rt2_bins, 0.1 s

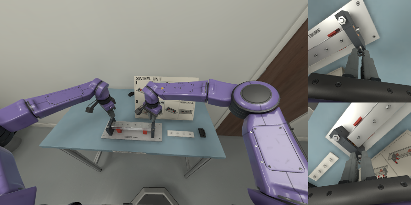R 499 16 976, 0 0 -100, 61 79 0, 12. L 524 270 975, 0 0 -100, 68 73 0, 12. Base. Camera 132 2 1481, 71 1 -71, 1 -100 0

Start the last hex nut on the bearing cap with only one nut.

0 127 129 126 128 128 128 255 128 128 125 128 128 128 255 128 128 128
